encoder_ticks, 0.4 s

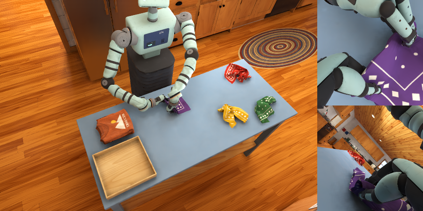R joints 30 40 -40 90 141 -61 -70, 414 -64 866, -1 64 -77, 0 77 64, 0, tips 13 31 106, 20 43 106, 5 43 106. L joints 93 3 -99 42 128 -79 -12, 509 -45 867, -1 59 -81, -2 81 59, 0, tips 13 -31 106, 17 -44 106, 3 -43 106. Torso joints 278. Base. Camera 1184 -519 2098, -50 26 -82, 42 91 3
2387,2509,1592,3071,3648,1351,1249,0,13,31,106,20,43,106,5,43,106,3103,2085,920,2526,3503,1144,1913,0,13,-31,106,17,-44,106,3,-43,106,278,0,0,2048

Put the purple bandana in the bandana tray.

2393,2515,1587,3083,3637,1362,1263,0,15,56,95,16,26,98,4,35,102,3109,2096,921,2544,3503,1143,1921,0,15,-58,95,16,-28,99,4,-35,101,278,0,0,2048
